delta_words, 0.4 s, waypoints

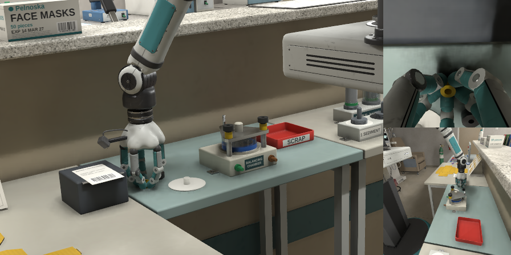R -141 516 1428, 0 100 0, 38 0 92, 13, tips 0 -13 146, 14 -4 146, 10 13 147, -9 12 147, -13 -4 147. Base. Camera 532, -2 26 96, 100 6 0

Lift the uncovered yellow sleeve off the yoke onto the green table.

R right 0 tipaway 0 open 2t500499500i501500500m500501500r500501500l499500500
